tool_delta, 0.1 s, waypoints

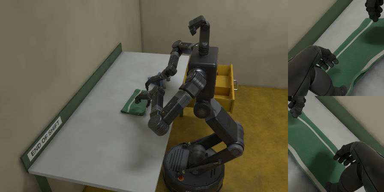R 15 1062 1663, -24 97 2, -97 -24 5, 56, tips 15 11 124, 21 82 125, 4 82 125, -13 82 122, -27 84 109. L -53 1062 1479, -18 97 15, 75 24 -61, 55, tips 15 -12 124, 21 -82 125, 4 -82 125, -13 -83 122, -28 -85 110. Base. Camera 1932, -3 56 83, 100 5 0

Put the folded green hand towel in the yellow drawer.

R499493540501500500499t500500500i500500500m500500500r500500500l500500500 L499505540499500500501t500500500i500500500m500500500r500500500l500500500 B500500500
